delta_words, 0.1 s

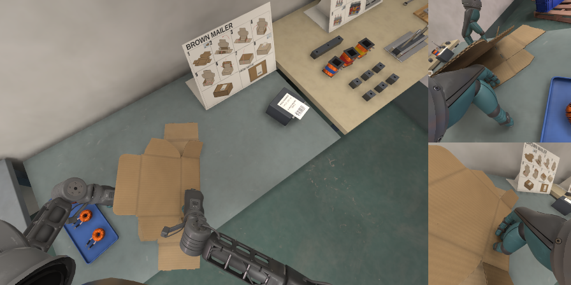R -101 812 75, -24 97 0, 10 3 99, 16, tips 14 32 124, 22 65 125, 4 61 125, -12 61 121. L -338 839 76, -5 100 -3, -100 -5 -3, 90, tips 15 6 125, 21 -99 125, 4 -100 125, -13 -100 122. Base. Head 26 69. Camera 1638, 0 93 36, 100 0 0

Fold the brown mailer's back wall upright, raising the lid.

R left 4 down 6 near 5 tipnear 1 open 9t502493501i500503502 L right 1 down 11 near 3 tipnear 1 tipleft 3 open 5t500500500i500500500m499487500r500500500 B500500500
